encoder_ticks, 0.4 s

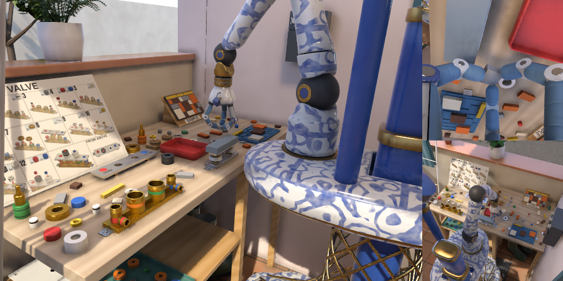R joints 27 12 20 134 -10 33 14, 385 -59 873, 4 -3 -100, 97 -23 5, 23, tips 0 -19 132, 17 9 133, -17 9 133. Torso joints 485. Base. Camera -123 893 1193, 47 -82 -32, -86 -50 3
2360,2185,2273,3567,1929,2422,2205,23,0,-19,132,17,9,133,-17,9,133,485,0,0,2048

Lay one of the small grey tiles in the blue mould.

2592,2215,2266,3525,1939,2446,1902,8,0,-18,131,11,7,129,-11,8,130,485,0,0,2048
